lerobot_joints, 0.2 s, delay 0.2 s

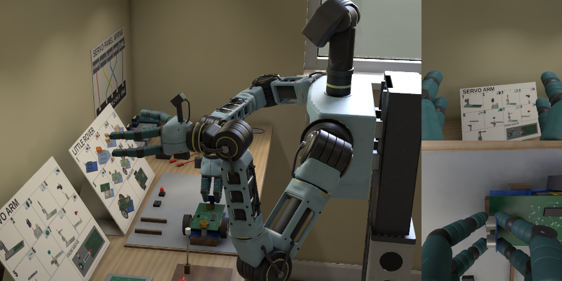R joints 71 49 -88 118 73 -85 -22, 396 -150 87, 0 0 -100, -1 100 0, 5, tips 19 -11 130, 19 11 130, -19 11 130, -19 -11 130. L joints 24 29 38 136 58 -85 88, 470 372 486, 98 -19 -7, -19 -98 3, 112, tips 19 66 131, 19 -66 131, -19 -66 131, -19 66 131. Torso joints 679. Base. Camera 81 1598 980, 17 -91 -37, -98 -18 0
{"right_j1.pos": 71.2, "right_j2.pos": 48.8, "right_j3.pos": -88.1, "right_j4.pos": 117.6, "right_j5.pos": 73.2, "right_j6.pos": -84.6, "right_j7.pos": -21.6, "right_grip.pos": 5, "right_thumb_x.pos": 18.7, "right_thumb_y.pos": -11.0, "right_thumb_z.pos": 129.8, "right_index_x.pos": 18.6, "right_index_y.pos": 10.7, "right_index_z.pos": 130.2, "right_middle_x.pos": -18.6, "right_middle_y.pos": 10.9, "right_middle_z.pos": 130.2, "right_ring_x.pos": -18.6, "right_ring_y.pos": -10.8, "right_ring_z.pos": 130.1, "left_j1.pos": 24.1, "left_j2.pos": 29.0, "left_j3.pos": 38.3, "left_j4.pos": 135.7, "left_j5.pos": 58.0, "left_j6.pos": -85.4, "left_j7.pos": 88.3, "left_grip.pos": 100, "left_thumb_x.pos": 18.6, "left_thumb_y.pos": 66.1, "left_thumb_z.pos": 131.0, "left_index_x.pos": 18.6, "left_index_y.pos": -66.1, "left_index_z.pos": 131.0, "left_middle_x.pos": -18.6, "left_middle_y.pos": -66.1, "left_middle_z.pos": 131.0, "left_ring_x.pos": -18.6, "left_ring_y.pos": 66.2, "left_ring_z.pos": 131.0, "t1.pos": 679.2, "forward.pos": 0.0, "left.pos": 0.0, "turn_left.pos": 0.0}

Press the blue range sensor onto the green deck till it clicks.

{"right_j1.pos": 71.2, "right_j2.pos": 48.8, "right_j3.pos": -88.1, "right_j4.pos": 117.6, "right_j5.pos": 73.2, "right_j6.pos": -84.6, "right_j7.pos": -21.5, "right_grip.pos": 11, "right_thumb_x.pos": 18.7, "right_thumb_y.pos": -15.4, "right_thumb_z.pos": 130.1, "right_index_x.pos": 18.6, "right_index_y.pos": 15.2, "right_index_z.pos": 130.4, "right_middle_x.pos": -18.6, "right_middle_y.pos": 15.4, "right_middle_z.pos": 130.3, "right_ring_x.pos": -18.6, "right_ring_y.pos": -15.2, "right_ring_z.pos": 130.3, "left_j1.pos": 24.1, "left_j2.pos": 29.0, "left_j3.pos": 38.3, "left_j4.pos": 135.7, "left_j5.pos": 58.0, "left_j6.pos": -85.4, "left_j7.pos": 88.3, "left_grip.pos": 100, "left_thumb_x.pos": 18.6, "left_thumb_y.pos": 66.1, "left_thumb_z.pos": 131.0, "left_index_x.pos": 18.6, "left_index_y.pos": -66.2, "left_index_z.pos": 131.0, "left_middle_x.pos": -18.6, "left_middle_y.pos": -66.2, "left_middle_z.pos": 131.0, "left_ring_x.pos": -18.6, "left_ring_y.pos": 66.2, "left_ring_z.pos": 131.0, "t1.pos": 679.1, "forward.pos": 0.0, "left.pos": 0.0, "turn_left.pos": 0.0}
